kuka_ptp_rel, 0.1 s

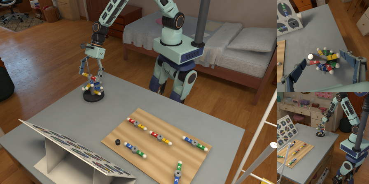R joints -11 36 -25 110 75 29 86, 617 -27 987, 47 18 -87, 36 -93 1, 127. Torso joints 433. Base. Camera 892 942 1641, -42 -66 -63, -84 55 -2

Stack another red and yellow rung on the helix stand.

PTP_REL {A1 0.11, A2 0.21, A3 0.16, A4 -0.04, A5 0.32, A6 -0.09, A7 -0.32}
GRIP(112.0)
